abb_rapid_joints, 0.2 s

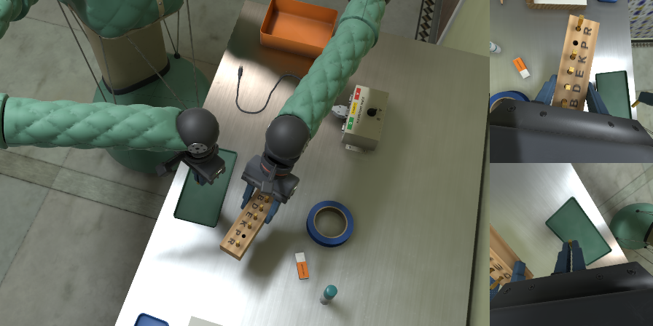R joints 114 38 -112 106 -75 80 -44, 758 -138 128, 1 -3 -100, -96 -29 0, 5. L joints 91 26 -85 89 91 -65 -2, 891 -69 122, 22 -44 -87, -90 -44 0, 52. Torso joints 531. Camera 1224 -324 1194, -37 25 -89, 52 85 1
T_ROB_R: MoveAbsJ [114.1,38.1,-112.0,105.8,-75.4,80.1,-44.1], vmax, fine, tool0;
T_ROB_R: g_MoveTo 5.4;
T_ROB_L: MoveAbsJ [90.7,26.4,-85.3,88.9,90.7,-65.0,-1.8], vmax, fine, tool0;
T_ROB_L: g_MoveTo 51.8;
Set_torso [530.6];

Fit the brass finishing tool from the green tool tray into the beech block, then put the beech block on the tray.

T_ROB_R: MoveAbsJ [115.3,36.5,-112.6,105.3,-78.7,82.5,-52.7], vmax, fine, tool0;
T_ROB_R: g_MoveTo 0.0;
T_ROB_L: MoveAbsJ [90.6,26.4,-85.3,89.0,90.6,-64.8,-1.8], vmax, fine, tool0;
T_ROB_L: g_MoveTo 38.0;
Set_torso [532.1];
